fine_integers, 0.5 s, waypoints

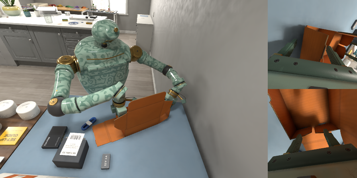R 483 -56 84, 1 1 -100, 100 -7 1, 69. L 528 232 53, 10 -58 -81, -6 -82 57, 95. Base. Camera 922 -243 690, -66 41 -63, 49 87 5
48339,-5640,8400,22967,21383,188,6880,52766,23224,5300,25240,-366,1491,9477,0,0,0

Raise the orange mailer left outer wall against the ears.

48525,-5864,7072,23001,21386,-8,7022,53259,18986,9404,23672,-175,1340,9637,2,3,0
